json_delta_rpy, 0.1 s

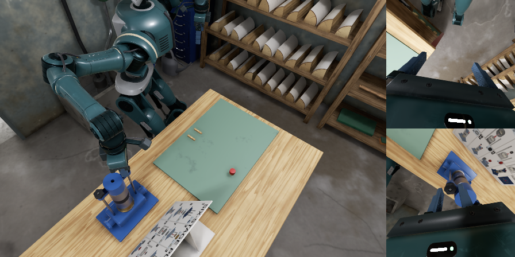R 148 -675 268, 0 0 -100, 38 -93 0, 35. L 271 98 273, 0 0 -100, 0 100 0, 110. Base. Camera 401 -994 937, -8 60 -79, 99 16 2

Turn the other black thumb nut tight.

{"right": {"rotation": {"roll": 0.0, "pitch": 0.0, "yaw": 12.4}}}
